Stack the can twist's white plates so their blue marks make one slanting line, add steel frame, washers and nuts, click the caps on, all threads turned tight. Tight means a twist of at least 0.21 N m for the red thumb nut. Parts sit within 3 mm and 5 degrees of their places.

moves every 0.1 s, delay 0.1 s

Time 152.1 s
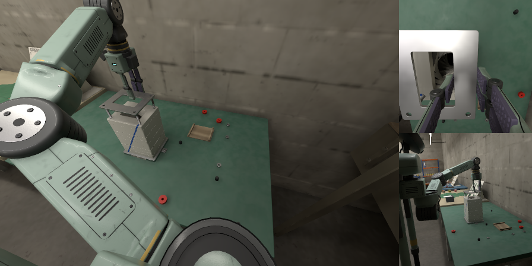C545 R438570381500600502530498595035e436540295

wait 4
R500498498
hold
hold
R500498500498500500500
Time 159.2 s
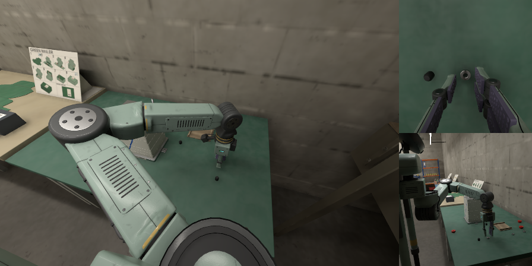C545 R524629341500600500526500597030e441552308

R500511500
R500515500
R500513500
R500509499
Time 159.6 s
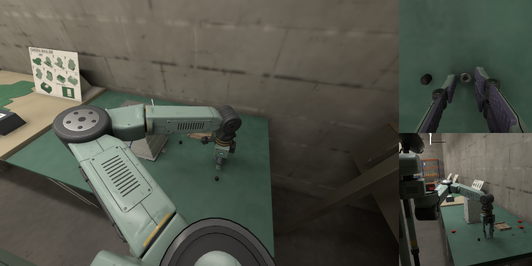C545 R524633341500600500526500597030e441554309

hold
hold
R500503500500500500470
hold
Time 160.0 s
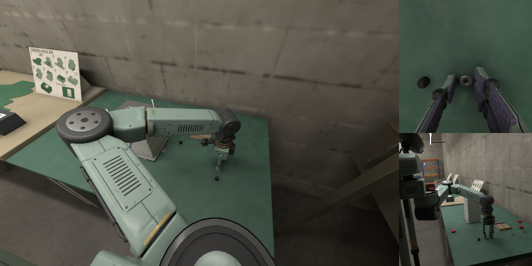C545 R524635341500600500526500597030e441555309

hold
hold
hold
hold
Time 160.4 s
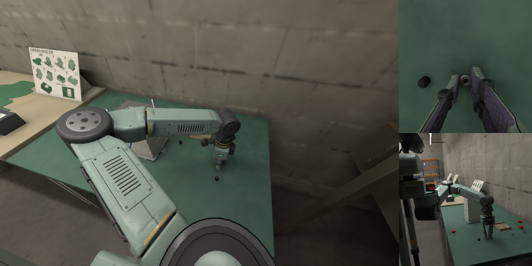C545 R524635341500600500526500597018e441555309

hold
hold
hold
hold
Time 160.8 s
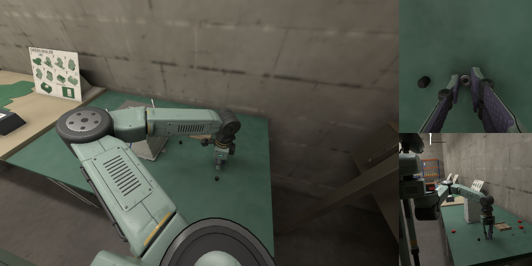C545 R524635341500600500526500597017e441555309

R500502501500500500512
hold
hold
hold
hold
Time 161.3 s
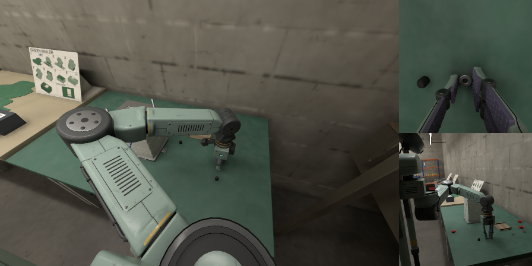C545 R524635341500600500526500597026e441555309

hold
R499501500
R499497500
R500491500
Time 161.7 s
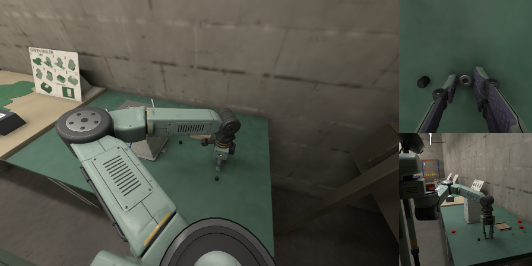C545 R524635341500600500526500597029e441555309

R500484500
R500483500
R500487500
R500492500
